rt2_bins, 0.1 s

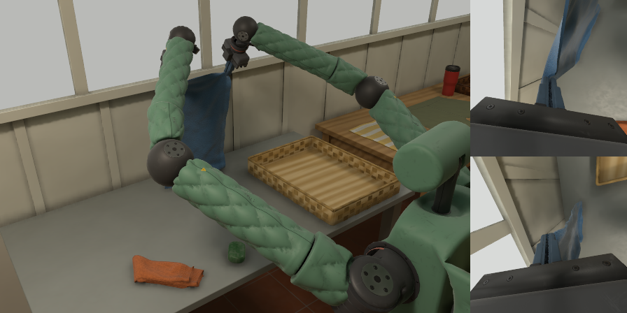R 995 -43 446, 54 -1 -84, -84 1 -54, 3. L 1000 211 446, 55 0 -84, -84 1 -55, 3. Base. Camera -365 925 932, 72 -53 -46, -60 -80 -2

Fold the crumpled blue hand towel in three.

0 111 128 114 129 134 128 252 112 129 114 129 133 129 255 128 128 128
